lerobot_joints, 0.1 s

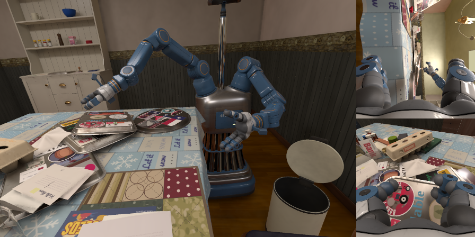R joints 53 32 13 83 48 -28 39, 489 -729 904, 47 -78 -42, -88 -46 -14, 59, tips 0 -42 111, 15 40 113, -15 40 113. L joints 22 118 99 62 124 -31 -76, 648 -185 804, 35 -94 0, 0 0 100, 115, tips 0 72 116, 15 -71 118, -15 -71 118. Torso joints 24. Camera 1192 -394 1092, -92 5 -38, 8 99 -6
{"right_j1.pos": 53.2, "right_j2.pos": 32.2, "right_j3.pos": 13.0, "right_j4.pos": 83.2, "right_j5.pos": 47.8, "right_j6.pos": -27.7, "right_j7.pos": 39.4, "right_grip.pos": 52, "right_thumb_x.pos": 0.0, "right_thumb_y.pos": -41.7, "right_thumb_z.pos": 111.4, "right_index_x.pos": 15.2, "right_index_y.pos": 40.2, "right_index_z.pos": 113.4, "right_middle_x.pos": -15.3, "right_middle_y.pos": 40.3, "right_middle_z.pos": 113.3, "left_j1.pos": 21.7, "left_j2.pos": 117.7, "left_j3.pos": 98.5, "left_j4.pos": 62.3, "left_j5.pos": 124.1, "left_j6.pos": -30.8, "left_j7.pos": -76.0, "left_grip.pos": 100, "left_thumb_x.pos": 0.0, "left_thumb_y.pos": 71.7, "left_thumb_z.pos": 115.7, "left_index_x.pos": 15.5, "left_index_y.pos": -70.7, "left_index_z.pos": 117.7, "left_middle_x.pos": -15.0, "left_middle_y.pos": -70.8, "left_middle_z.pos": 117.6, "t1.pos": 24.3}

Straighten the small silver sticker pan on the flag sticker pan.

{"right_j1.pos": 56.3, "right_j2.pos": 35.1, "right_j3.pos": 15.8, "right_j4.pos": 82.2, "right_j5.pos": 34.4, "right_j6.pos": -27.6, "right_j7.pos": 44.8, "right_grip.pos": 52, "right_thumb_x.pos": 0.0, "right_thumb_y.pos": -41.9, "right_thumb_z.pos": 111.4, "right_index_x.pos": 15.2, "right_index_y.pos": 41.0, "right_index_z.pos": 113.8, "right_middle_x.pos": -15.3, "right_middle_y.pos": 40.4, "right_middle_z.pos": 113.2, "left_j1.pos": 21.7, "left_j2.pos": 117.7, "left_j3.pos": 98.5, "left_j4.pos": 62.3, "left_j5.pos": 124.1, "left_j6.pos": -30.8, "left_j7.pos": -76.0, "left_grip.pos": 100, "left_thumb_x.pos": 0.0, "left_thumb_y.pos": 71.3, "left_thumb_z.pos": 116.2, "left_index_x.pos": 15.4, "left_index_y.pos": -70.6, "left_index_z.pos": 117.7, "left_middle_x.pos": -15.0, "left_middle_y.pos": -70.7, "left_middle_z.pos": 117.7, "t1.pos": 24.3}
